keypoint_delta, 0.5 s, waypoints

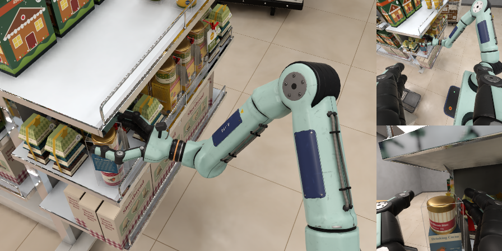R -217 853 722, -97 -13 21, 19 16 97, 112, tips 0 -69 176, 15 67 178, -15 64 179. L -65 534 187, 3 64 76, 100 2 -6, 152, tips 0 92 177, 15 -91 178, -15 -91 178. Camera 1076, 0 75 66, 100 0 0

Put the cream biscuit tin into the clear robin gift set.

R550490490494495469506505531t500485502i500518500m500521500 L500500500
